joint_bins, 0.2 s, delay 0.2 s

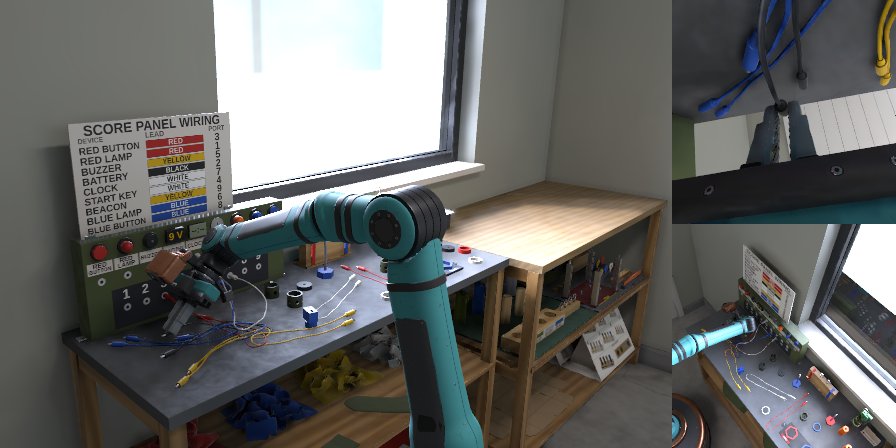R joints -11 9 103 49 78 -109, 675 286 901, -19 71 -68, -97 -26 1, 11. Camera -524 739 1508, 76 -58 -28, -61 -80 1

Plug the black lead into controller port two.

125 121 129 120 113 158 0
